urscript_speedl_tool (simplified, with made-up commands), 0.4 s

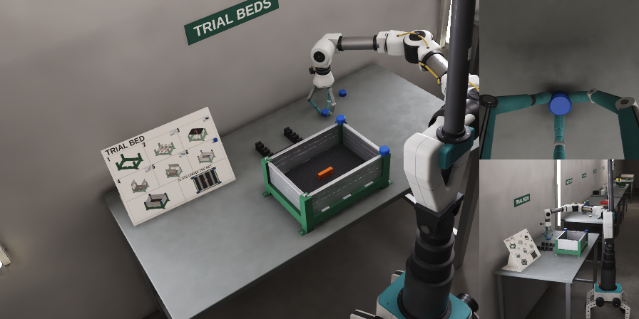R 173 1349 1784, 0 100 0, 100 0 1, 27, tips 0 -18 197, 17 12 198, -17 10 198. Base. Camera 1368, -9 66 75, 99 14 0

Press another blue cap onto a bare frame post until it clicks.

speedl(in_tool([-0.117, -0.068, -0.132, 0.00, 0.00, 0.00]), a=5)
rq_move(192)
set_thumb([0.000, -0.002, 0.005])
set_index([0.001, -0.002, -0.002])
set_middle([0.000, 0.000, 0.000])
set_base([0.000, 0.000, 0.000])
